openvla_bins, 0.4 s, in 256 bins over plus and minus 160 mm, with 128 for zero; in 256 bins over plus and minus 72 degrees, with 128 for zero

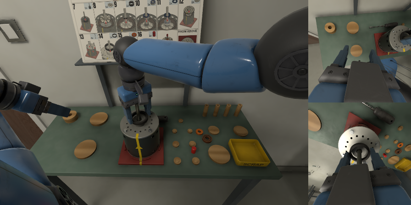R -54 44 506, 5 77 63, 84 -38 40, 62. L -307 23 450, 24 28 93, 94 18 -29, 66. Base. Camera 1314, -5 -77 -64

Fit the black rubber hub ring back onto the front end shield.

128 132 132 128 128 128 142 128 128 128 128 128 128 178 128 128 128
